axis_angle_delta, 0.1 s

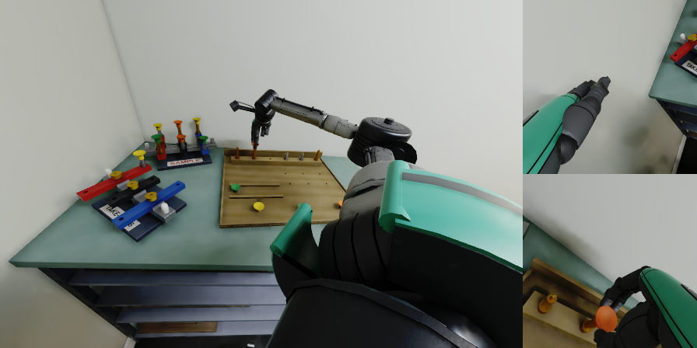R 494 -635 972, 0 0 -100, 62 -78 0, 28, tips 14 24 125, 24 66 126, 6 68 125, -10 42 58, -22 41 52. L 392 126 1191, 0 1 -100, -100 0 0, 29, tips 55 -104 74, 27 -143 97, 4 -154 102, -18 -145 97, -40 -121 88. Base. Head -55 31. Camera 111 -74 1303, 41 -70 -58, -81 -57 11

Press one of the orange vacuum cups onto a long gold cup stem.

right position: 0.0 0.0 -0.1; gripper: 3.1; thumb: 0.0 -0.3 0.0; index: 0.0 0.2 0.0; middle: 0.0 0.2 0.0; ring: 0.0 0.0 0.0; little: 0.0 0.0 0.0
left position: 0.0 0.0 0.0; gripper: 2.9; thumb: 0.0 0.0 0.0; index: 0.0 0.1 0.1; middle: 0.0 0.1 0.1; ring: 0.0 0.0 0.0; little: -0.1 -0.2 -0.3
base: 0.0 0.0 0.0
